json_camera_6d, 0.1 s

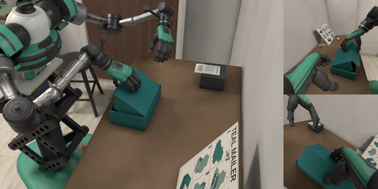R -62 -41 1216, 12 64 76, 98 4 -19, 69, tips 15 4 125, 21 87 126, 4 90 125, -13 86 121, -28 84 109. L 54 -175 1316, -39 86 33, -32 -46 83, 70, tips 15 -4 124, 21 -89 126, 4 -89 125, -13 -90 122, -27 -91 108. Base. Camera 861, -2 -78 -63
{"right": {"position": [-0.062, -0.041, 1.216], "rotation": [0.151, -0.767, 0.623, 0.981, 0.041, -0.189], "gripper": 0.069, "thumb": [0.015, 0.004, 0.125], "index": [0.021, 0.087, 0.126], "middle": [0.004, 0.090, 0.125], "ring": [-0.013, 0.086, 0.121], "little": [-0.028, 0.084, 0.109]}, "left": {"position": [0.054, -0.175, 1.316], "rotation": [-0.863, -0.220, -0.454, -0.319, -0.460, 0.829], "gripper": 0.070, "thumb": [0.015, -0.004, 0.124], "index": [0.021, -0.089, 0.126], "middle": [0.004, -0.089, 0.125], "ring": [-0.013, -0.090, 0.122], "little": [-0.027, -0.091, 0.108]}, "base": [0.000, 0.000, 0.000]}

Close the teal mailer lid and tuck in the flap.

{"right": {"position": [-0.062, -0.041, 1.217], "rotation": [0.152, -0.768, 0.623, 0.981, 0.042, -0.187], "gripper": 0.053, "thumb": [0.015, 0.009, 0.125], "index": [0.021, 0.085, 0.125], "middle": [0.004, 0.087, 0.125], "ring": [-0.013, 0.084, 0.121], "little": [-0.028, 0.085, 0.109]}, "left": {"position": [0.062, -0.180, 1.316], "rotation": [-0.878, -0.140, -0.458, -0.317, -0.547, 0.775], "gripper": 0.074, "thumb": [0.015, -0.001, 0.124], "index": [0.021, -0.093, 0.126], "middle": [0.004, -0.092, 0.125], "ring": [-0.013, -0.093, 0.122], "little": [-0.027, -0.094, 0.107]}, "base": [0.000, 0.000, 0.000]}
